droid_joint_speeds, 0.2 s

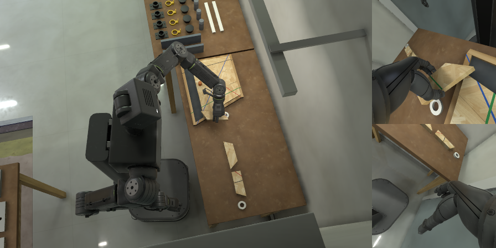R joints -60 4 -2 136 -1 -58 5, 130 -196 92, -32 0 -95, 95 0 -32, 81, tips 13 -10 103, 18 89 104, 3 90 105, -11 90 102, -24 88 86. L joints 35 59 -74 84 104 -48 -89, 389 289 70, 1 8 -100, 4 100 8, 43, tips 13 -11 105, 20 -67 105, 5 -67 105, -9 -35 47, -18 -36 43. Torso joints 928. Base. Camera 254 -398 1645, -2 38 -93, 100 -2 -3

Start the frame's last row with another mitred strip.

[0.00, 0.00, 0.00, 0.00, 0.00, 0.00, 0.00, 0.00, 0.000, 0.000, 0.000, 0.000, 0.000, 0.000, 0.000, 0.000, 0.000, 0.000, 0.000, 0.000, 0.000, 0.000, 0.000, 0.04, 0.06, -0.08, 0.05, -0.20, -0.71, -1.16, 0.64, 0.000, 0.000, 0.000, 0.000, 0.000, 0.000, 0.000, 0.000, 0.000, 0.000, 0.000, 0.000, 0.000, 0.000, 0.000, 0.000, 0.000, 0.000, 0.00]
